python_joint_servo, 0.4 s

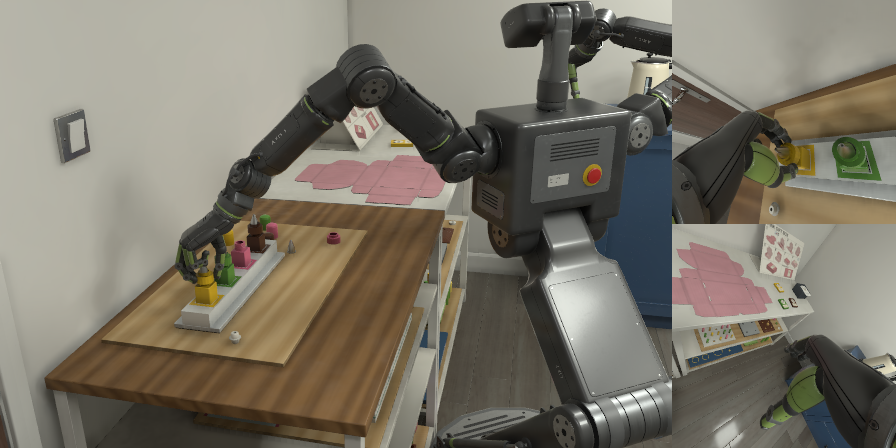R joints -1 114 33 122 -78 74 -136, 382 -306 314, 0 0 -100, 100 0 0, 96, tips 15 -12 123, 21 106 124, 4 106 125, -13 107 122, -28 104 102. L joints 25 136 -89 96 98 -16 60, 73 757 109, 0 0 -100, -16 -99 0, 29, tips 15 -24 125, 24 -69 125, 6 -68 126, -10 -40 66, -21 -40 59. Torso joints 343. Base. Camera -1220 925 707, 88 -31 -36, -34 -94 -3
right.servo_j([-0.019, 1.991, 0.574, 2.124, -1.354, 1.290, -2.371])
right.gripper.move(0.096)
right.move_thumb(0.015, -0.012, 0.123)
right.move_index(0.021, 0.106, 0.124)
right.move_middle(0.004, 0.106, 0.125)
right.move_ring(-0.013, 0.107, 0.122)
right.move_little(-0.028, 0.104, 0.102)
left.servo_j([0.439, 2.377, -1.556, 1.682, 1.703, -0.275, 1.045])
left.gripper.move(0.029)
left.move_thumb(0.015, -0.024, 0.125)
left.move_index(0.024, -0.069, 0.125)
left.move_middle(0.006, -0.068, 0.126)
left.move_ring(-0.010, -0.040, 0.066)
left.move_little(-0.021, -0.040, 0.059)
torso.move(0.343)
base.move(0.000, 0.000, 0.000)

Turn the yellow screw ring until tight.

right.servo_j([-0.020, 1.991, 0.574, 2.123, -1.355, 1.289, -2.371])
left.servo_j([0.890, 2.389, -1.616, 1.609, 1.878, -0.439, 0.335])
left.gripper.move(0.011)
left.move_thumb(0.017, -0.051, 0.116)
left.move_index(0.022, -0.054, 0.121)
left.move_middle(0.006, -0.055, 0.120)
left.move_ring(-0.010, -0.040, 0.061)
left.move_little(-0.020, -0.040, 0.056)
